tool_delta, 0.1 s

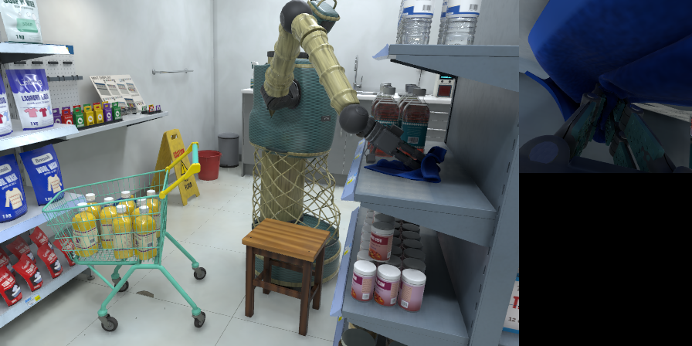R 478 275 1044, 85 50 -18, 21 0 98, 12. Base. Camera 1195, 1 29 96, 100 -2 0

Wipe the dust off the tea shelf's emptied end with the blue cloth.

R506447493513500508495 B500500500
